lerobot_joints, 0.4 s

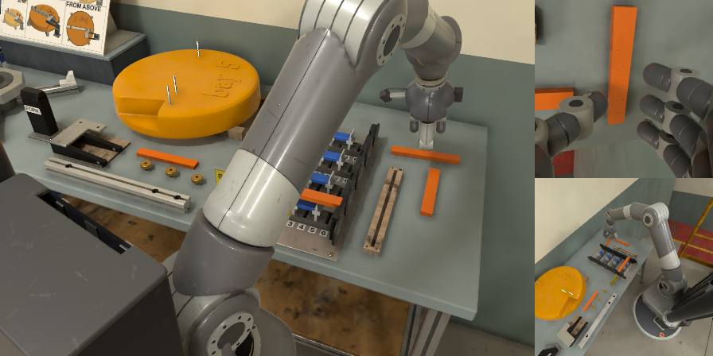R joints 14 33 14 85 -25 47 -29, 772 -44 80, 38 -2 -93, 87 36 34, 28, tips 0 -27 175, 30 25 178, 0 25 178, -30 25 178. Torso joints 654. Base. Camera -173 -279 672, 62 47 -63, 60 -80 0
{"j1.pos": 13.5, "j2.pos": 33.4, "j3.pos": 14.3, "j4.pos": 85.0, "j5.pos": -24.6, "j6.pos": 47.4, "j7.pos": -28.8, "grip.pos": 18, "thumb_x.pos": 0.0, "thumb_y.pos": -26.6, "thumb_z.pos": 175.4, "index_x.pos": 30.3, "index_y.pos": 24.9, "index_z.pos": 178.3, "middle_x.pos": 0.0, "middle_y.pos": 24.8, "middle_z.pos": 178.0, "ring_x.pos": -30.3, "ring_y.pos": 24.7, "ring_z.pos": 178.5, "t1.pos": 654.1, "forward.pos": 0.0, "left.pos": 0.0, "turn_left.pos": 0.0}

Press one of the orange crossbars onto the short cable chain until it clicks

{"j1.pos": 9.4, "j2.pos": 48.9, "j3.pos": 11.7, "j4.pos": 59.1, "j5.pos": -32.3, "j6.pos": 79.2, "j7.pos": -42.1, "grip.pos": 20, "thumb_x.pos": 0.0, "thumb_y.pos": -27.7, "thumb_z.pos": 176.0, "index_x.pos": 30.3, "index_y.pos": 25.7, "index_z.pos": 178.6, "middle_x.pos": 0.0, "middle_y.pos": 25.8, "middle_z.pos": 178.3, "ring_x.pos": -30.3, "ring_y.pos": 25.5, "ring_z.pos": 178.7, "t1.pos": 654.0, "forward.pos": -0.1, "left.pos": 0.0, "turn_left.pos": 0.0}
